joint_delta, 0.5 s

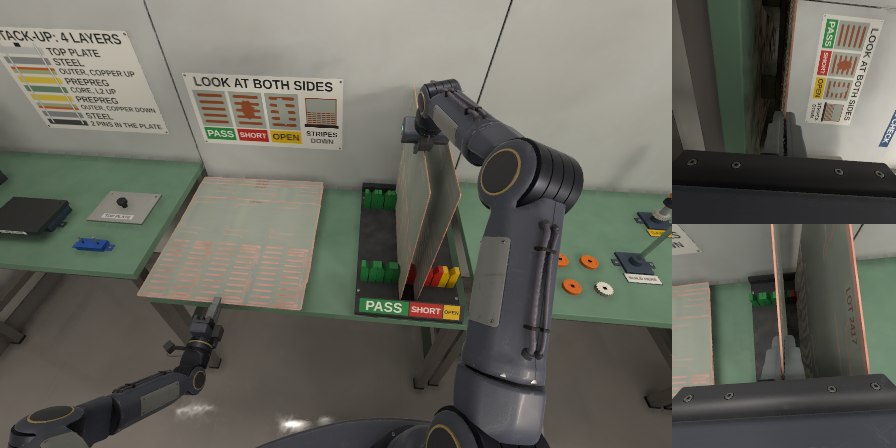R joints 13 47 4 47 -31 53 15, 720 -410 422, 47 -17 -86, -33 -94 0, 2. L joints 52 105 30 66 -81 -54 -108, 619 207 47, 94 -33 0, 0 0 100, 1. Torso joints 591. Base. Head -14 47. Camera 53 -19 925, 66 -16 -73, -24 -97 0

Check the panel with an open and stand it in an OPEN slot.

R500503500495501503498522 L500498500501501502500521 B500500500 E500500
